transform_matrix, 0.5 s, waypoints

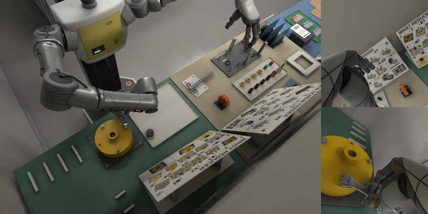R 466 -121 86, -11 -2 -99, -42 -91 6, 9, tips 16 38 134, 26 62 135, 7 63 135, -11 46 60. L 591 382 405, 0 0 -100, -100 0 0, 104, tips 9 10 133, 25 -112 135, 7 -113 135, -11 -113 131. Base. Camera 915 -279 1025, -35 31 -88, 60 80 4
right matrix: 0.902 -0.417 -0.110 0.466 -0.422 -0.907 -0.017 -0.121 -0.093 0.062 -0.994 0.086; gripper: 0.009; thumb: 0.016 0.038 0.134; index: 0.026 0.062 0.135; middle: 0.007 0.063 0.135; ring: -0.011 0.046 0.060
left matrix: 0.000 -1.000 -0.001 0.591 -1.000 0.000 0.000 0.382 0.000 0.001 -1.000 0.405; gripper: 0.104; thumb: 0.009 0.010 0.133; index: 0.025 -0.112 0.135; middle: 0.007 -0.113 0.135; ring: -0.011 -0.113 0.131
base: 0.000 0.000 0.000

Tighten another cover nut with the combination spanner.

right matrix: 0.802 -0.587 -0.113 0.473 -0.590 -0.807 0.006 -0.109 -0.095 0.062 -0.994 0.087; gripper: 0.000; thumb: 0.014 0.054 0.129; index: 0.024 0.054 0.132; middle: 0.007 0.055 0.132; ring: -0.011 0.046 0.061
left matrix: 0.000 -1.000 -0.003 0.591 -1.000 0.000 -0.001 0.382 0.001 0.003 -1.000 0.404
